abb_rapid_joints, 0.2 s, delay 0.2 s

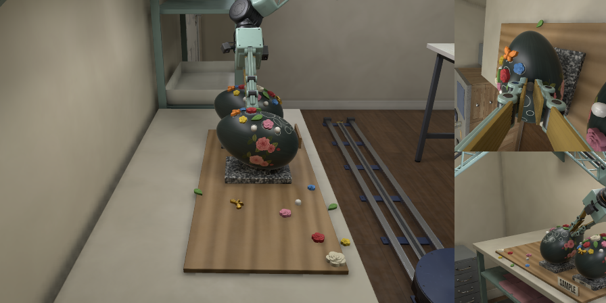R joints 8 52 77 50 73 -37, 936 116 1058, -6 75 -66, 4 -66 -75, 13. Torso joints 149. Base. Camera 965 1257 1446, 4 -90 -43, -100 -4 -1
MoveAbsJ [8.4,52.1,76.6,49.6,73.5,-37.1], vmax, fine, tool0;
g_MoveTo 13.2;
Set_torso [149.3];
Set_base [0.0,0.0,0.0];

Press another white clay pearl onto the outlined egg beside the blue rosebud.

MoveAbsJ [8.4,52.1,76.7,49.7,73.4,-37.1], vmax, fine, tool0;
g_MoveTo 28.4;
Set_base [0.0,0.1,0.0];
